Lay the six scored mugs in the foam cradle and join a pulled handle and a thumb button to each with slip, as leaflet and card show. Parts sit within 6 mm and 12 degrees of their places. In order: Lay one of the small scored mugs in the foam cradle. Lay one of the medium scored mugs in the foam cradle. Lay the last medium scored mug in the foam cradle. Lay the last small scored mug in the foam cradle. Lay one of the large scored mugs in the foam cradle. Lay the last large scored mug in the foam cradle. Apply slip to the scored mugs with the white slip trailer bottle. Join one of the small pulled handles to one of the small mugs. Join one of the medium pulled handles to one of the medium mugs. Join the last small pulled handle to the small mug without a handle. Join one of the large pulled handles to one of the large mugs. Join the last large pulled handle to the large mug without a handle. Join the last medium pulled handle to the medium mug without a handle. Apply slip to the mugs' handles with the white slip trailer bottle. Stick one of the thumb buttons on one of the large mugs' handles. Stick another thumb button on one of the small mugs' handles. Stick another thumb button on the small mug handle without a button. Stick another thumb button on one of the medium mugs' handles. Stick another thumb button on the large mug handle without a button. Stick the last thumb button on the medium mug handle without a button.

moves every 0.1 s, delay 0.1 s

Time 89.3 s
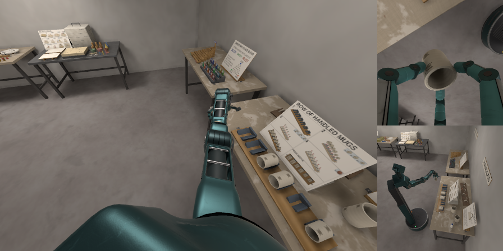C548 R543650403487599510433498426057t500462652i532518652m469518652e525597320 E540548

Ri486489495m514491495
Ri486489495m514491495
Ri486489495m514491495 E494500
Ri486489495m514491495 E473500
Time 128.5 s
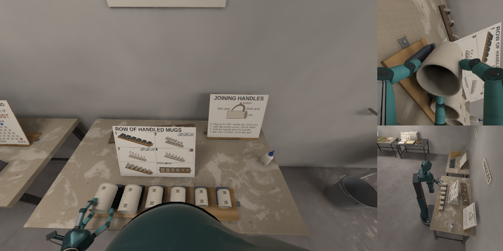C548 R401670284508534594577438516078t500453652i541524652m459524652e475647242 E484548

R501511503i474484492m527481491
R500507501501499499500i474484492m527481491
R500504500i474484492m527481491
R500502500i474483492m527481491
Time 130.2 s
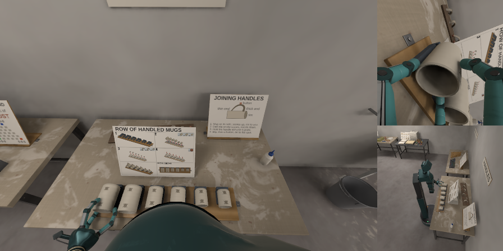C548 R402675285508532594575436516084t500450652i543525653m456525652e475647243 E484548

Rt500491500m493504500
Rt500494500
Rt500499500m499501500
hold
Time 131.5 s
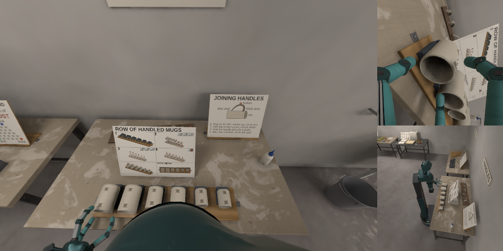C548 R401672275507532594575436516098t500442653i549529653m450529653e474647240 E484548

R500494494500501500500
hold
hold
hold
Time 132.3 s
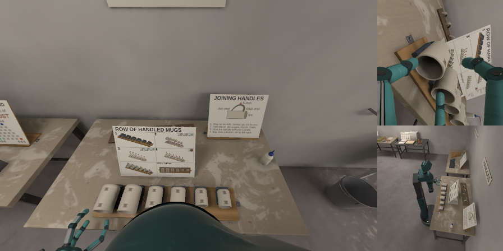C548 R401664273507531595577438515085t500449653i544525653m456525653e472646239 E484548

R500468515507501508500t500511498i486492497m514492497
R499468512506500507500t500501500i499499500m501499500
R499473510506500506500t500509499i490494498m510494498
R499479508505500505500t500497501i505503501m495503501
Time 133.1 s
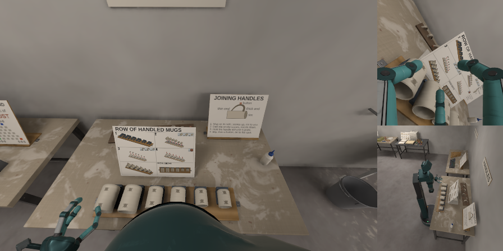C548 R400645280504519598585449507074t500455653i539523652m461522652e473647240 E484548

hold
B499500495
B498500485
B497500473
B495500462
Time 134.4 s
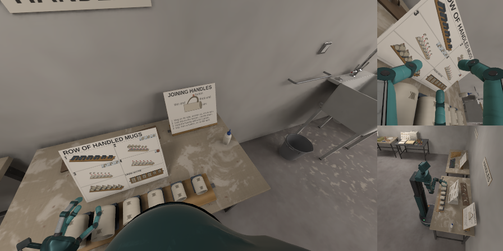C548 R400645280505519598585448506074t500455653i539523652m461523652e473646240 E484548

B490501425
B490501427
B491501431
B492501438
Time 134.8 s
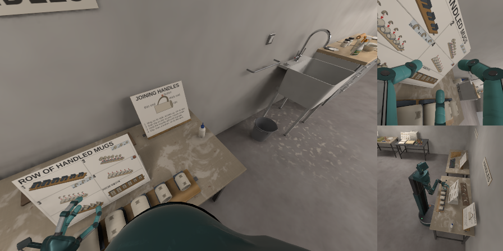C548 R400645281505519598585448506074t500455653i539523652m461523652e473646240 E484548

B493500446
R500500499 B494500455
B496500464
B497500473
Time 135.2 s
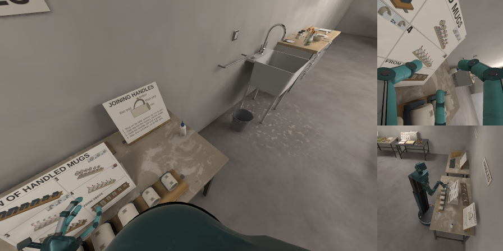C548 R400645281505519598585448506074t500455653i539523652m461523652e473647240 E484548

B498500484
R499500500
hold
hold
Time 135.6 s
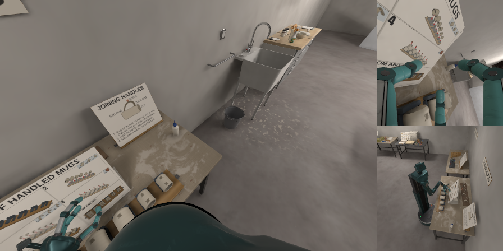C548 R400645280505519598585448506074t500455653i539523652m461523652e473646240 E484548

hold
hold
E503500
E521500
E551500
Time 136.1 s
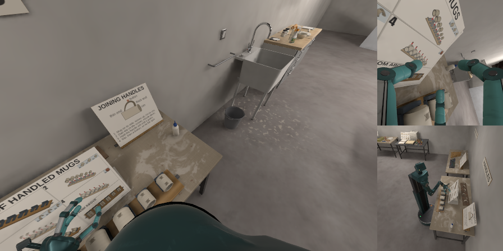C548 R400645281505519598585448506074t500455653i539523652m461523652e473646240 E484548

E585500
E614500
E633500
E638500
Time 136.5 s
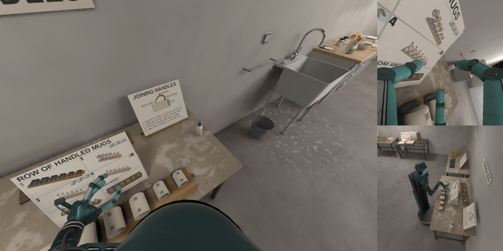C548 R419645308534519592583448480074t500455653i539523652m461523652e476646247 E502548

E629500
E606500
E572500
hold
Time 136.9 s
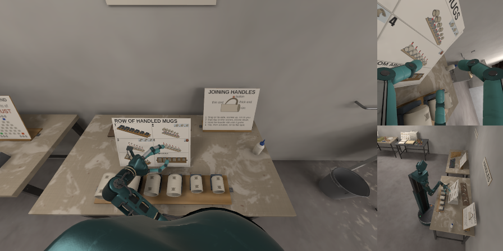C548 R472645339578519559559448438074t500455653i539523652m461523652e487646258 E534548

hold
hold
hold
hold
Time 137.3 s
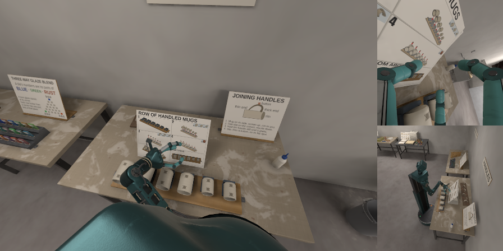C548 R486645342586519548550448431074t500455653i539523652m461523652e490646259 E542548

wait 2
R511499500501500500500
R523499501501500501500
R535499502501499501500
R544499502501499502500
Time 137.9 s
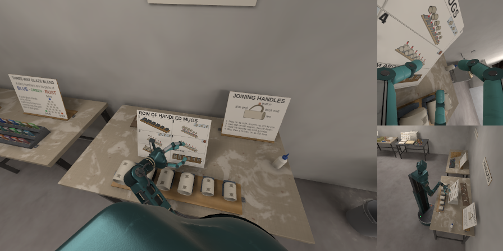C548 R491645342586519548551449430074t500455653i539523652m461523652e494647257 E542548

R552499503
R557498504501500502500
R559498503500500502500
R559499502500500502500
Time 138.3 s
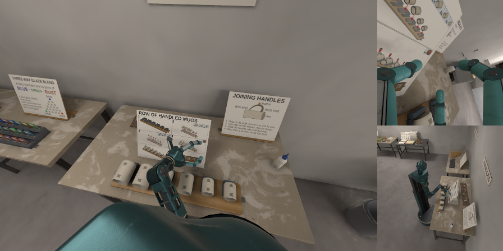C548 R513645344585521549553452430074t500455653i539523652m461523652e503649250 E542548

R559499501501500502500
R559499501502500502500
R559500500504500502500
R560500499505500501500
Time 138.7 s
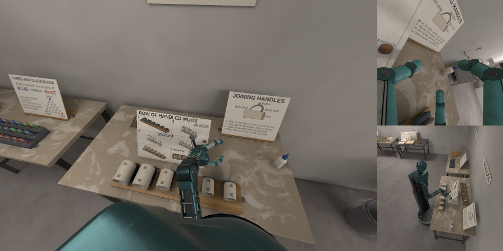C548 R539644344584524549554454429074t500455653i539523652m461523652e507650244 E542548

R559502500505501500500
R559504500506501500500
R559506500507501500500
R558509500507502500500
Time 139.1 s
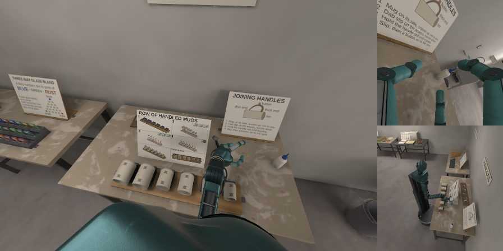C548 R565645344584521550554461425074t500455653i539523652m461523652e507650244 E542548

R559510498507503500500
R558509496507502501500
R557506492508502500500
R554503489509502500500
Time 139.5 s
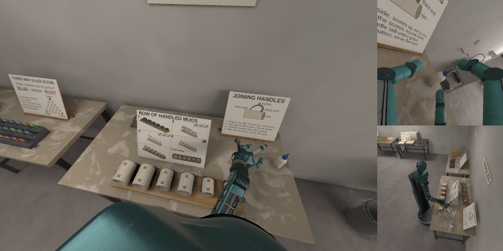C548 R591648343585516549552470420074t500455653i539523652m461523652e512649249 E542548

R547501488509502499500
R541500488508502499500
R532503490506502499500
R525505493505502499500
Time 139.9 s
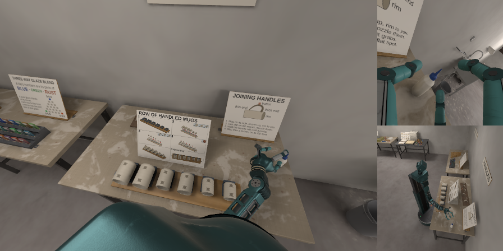C548 R613649337587508548549481415074t500455653i539523652m461523652e520648253 E542548

R518507497503502499500
R512508499
R505506500
R501502500
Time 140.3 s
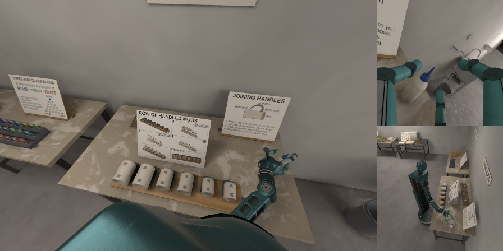C548 R621652335588505547547484413074t500455653i539523652m461523652e525647255 E542548

R499500500501500500500
hold
hold
R508503505t500502500i498499500m502499500
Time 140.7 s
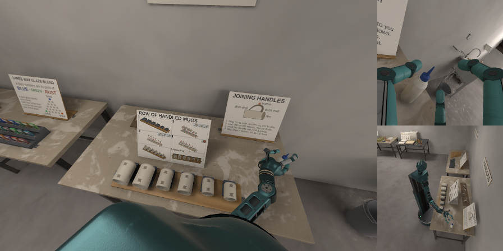C548 R622652335588504547547485413074t500455653i539523652m461523652e525647255 E542548

R516507510t500504499i495497499m505497499
R518511511t500502500i498499500m502499500
R515514509t500504499i495497499m505497499
R511518506t500499501i501501501m499501501
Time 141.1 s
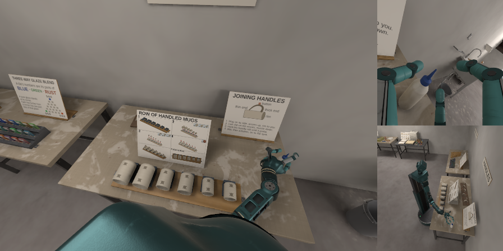C548 R627655339588504547547485413068t500457652i536521652m464521652e530645259 E542548

R507521504499500500500t500499500
R503522502
R500523501
R500522500
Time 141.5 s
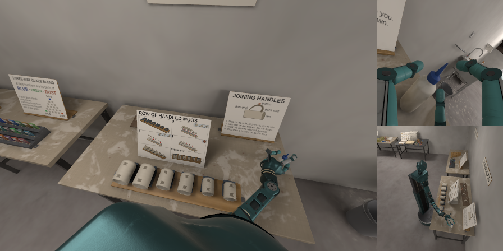C548 R630664341588504547547484413069t500457652i537521653m463521653e535643262 E542548

R500519500
R500514500
R500510500
R500507500
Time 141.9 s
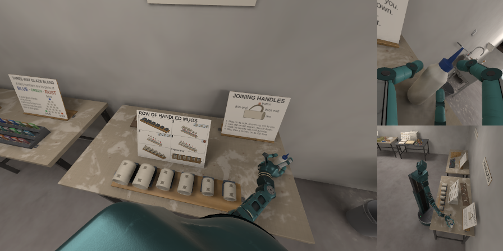C548 R630672341588504547547484413069t500457652i537521653m463521653e538641264 E542548

hold
R500501501
hold
hold
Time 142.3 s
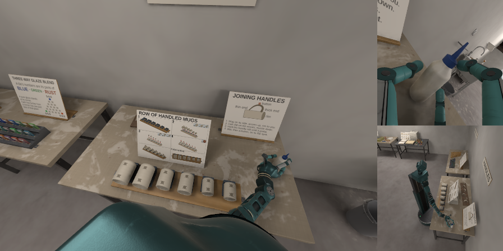C548 R630674341588504547547484413069t500457652i537521653m463521653e539641265 E542548

hold
Rt500505501i495497500m505497500
Rt500505501
Rt500505500
Rt500506500i495497500m505497500
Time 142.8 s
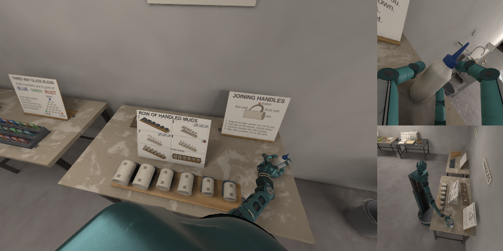C548 R630674341588504547547484413061t500461653i533519653m467519653e539641265 E542548

Rt500506500i495497500m505497500
Rt500506500i495497500m505497500
Rt500501499i494497499m500500499
Rt500500499i494497499m500500499
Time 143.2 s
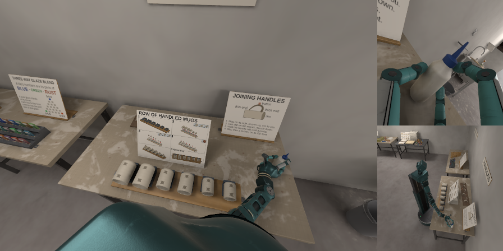C548 R630674341588504547547484413053t500465653i529517653m470518653e539641265 E542548

Ri494497499
Ri498499500
Rt500507498i493496497m507496498
Rt500514496i486492494m515491495
Rt500518494i480488490m520489492
Ri481489491m517490493
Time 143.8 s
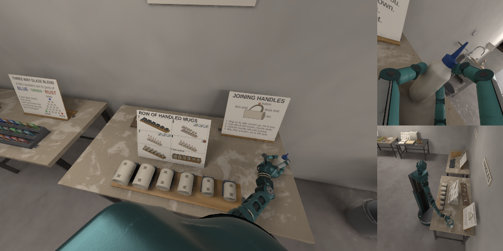C548 R631674341588504547547484413048t500465652i526515652m473516651e539641265 E542548

Ri482489492m514491494
Ri483490493
Ri484489493m513492495
Ri484489493m513491495
Ri484489493m513491495
R500498500i484489493m513491495
R500493501i484488493m513491495
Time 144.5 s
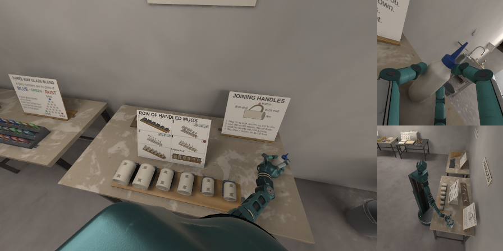C548 R631674341588504547547484413046t500464652i525514652m474515651e539641265 E542548

R500487501i485488493m513491495
R500481500501499501500i486488493m511491495
R497478498503499504500i486488493m511491495
R495478497504498507500i486488493m510491495
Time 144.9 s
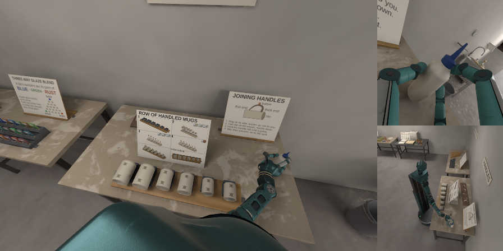C548 R630669341588505547547485413045t500464652i524514651m475514651e536642263 E542548

R491485495506496512500i487488493m510491495
R486493491507495519500i487487493m510491495
R480500489507494524500i487487493m510491495
R477503489507494526500i487487493m510490496
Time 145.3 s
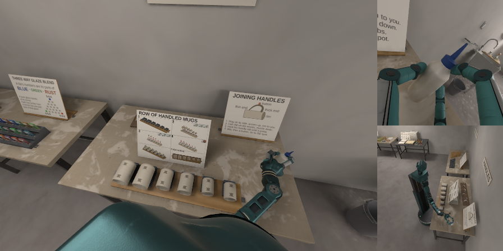C548 R626663339583518553553501415045t500464652i524514651m475514651e532644259 E542548

R474505489506494526500i488486493m510490496
R472505488505494527500i488486493m509490496
R471503488503494528500i488486493m509490495
R470500488502494528500i488486493m509490495
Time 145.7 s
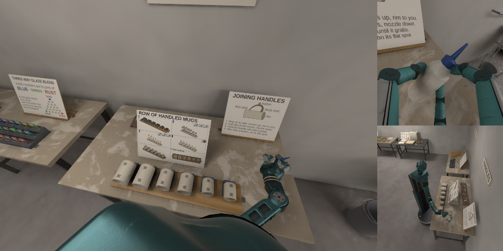C548 R614666334565543562554530422045t500464652i524514651m475514651e528646254 E542548

R471497488501495527500i488485493m509490495
R470494487500496528500i488485493m508490496
R470491487499496529500i489485493m508490496
R471489487498496528500i489485493m508490496
